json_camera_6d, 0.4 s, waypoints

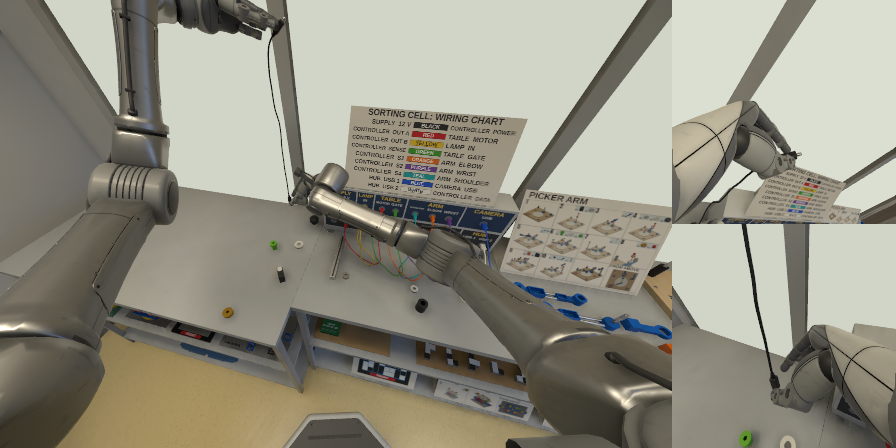R -152 -94 800, -64 54 54, 2 -70 71, 17, tips 15 27 134, 17 74 135, 6 47 80, -11 43 71. L -134 -428 480, 95 25 16, -6 70 -71, 0, tips 17 -39 134, 18 -61 136, 7 -48 68, -11 -46 60. Base. Camera 1500, 0 -72 -70
{"right": {"position": [-0.152, -0.094, 0.800], "rotation": [-0.765, -0.470, -0.440, 0.019, -0.699, 0.715], "gripper": 0.017, "thumb": [0.015, 0.027, 0.134], "index": [0.017, 0.074, 0.135], "middle": [0.006, 0.047, 0.080], "ring": [-0.011, 0.043, 0.071]}, "left": {"position": [-0.134, -0.428, 0.480], "rotation": [0.294, -0.669, -0.682, -0.063, 0.699, -0.713], "gripper": 0.000, "thumb": [0.017, -0.039, 0.134], "index": [0.018, -0.061, 0.136], "middle": [0.007, -0.048, 0.068], "ring": [-0.011, -0.046, 0.060]}, "base": [0.000, 0.000, 0.000]}

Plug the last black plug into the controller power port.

{"right": {"position": [-0.152, -0.094, 0.800], "rotation": [-0.766, -0.466, -0.443, 0.013, -0.700, 0.714], "gripper": 0.016, "thumb": [0.014, 0.027, 0.134], "index": [0.016, 0.073, 0.135], "middle": [0.006, 0.047, 0.080], "ring": [-0.011, 0.044, 0.071]}, "left": {"position": [-0.134, -0.428, 0.480], "rotation": [0.305, -0.672, -0.675, -0.054, 0.696, -0.716], "gripper": 0.001, "thumb": [0.020, -0.055, 0.129], "index": [0.020, -0.045, 0.129], "middle": [0.007, -0.048, 0.068], "ring": [-0.011, -0.046, 0.060]}, "base": [0.000, 0.000, 0.000]}
